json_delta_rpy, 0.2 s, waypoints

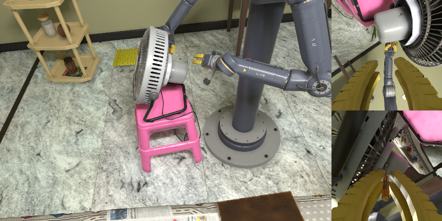R 476 -171 665, 0 100 -2, -70 -1 -71, 9. L 311 79 785, 44 -77 -47, 82 13 55, 35. Camera 424 1111 1589, 6 -67 -74, -100 2 -10

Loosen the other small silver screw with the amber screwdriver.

{"right": {"position": {"x": -11.0, "y": 0.9, "z": -3.0}, "rotation": {"roll": -0.6, "pitch": 49.2, "yaw": -1.3}, "grip": 0.00}, "left": {"position": {"x": 0.1, "y": -0.3, "z": 0.0}, "rotation": {"roll": 0.1, "pitch": -0.5, "yaw": -0.5}}}
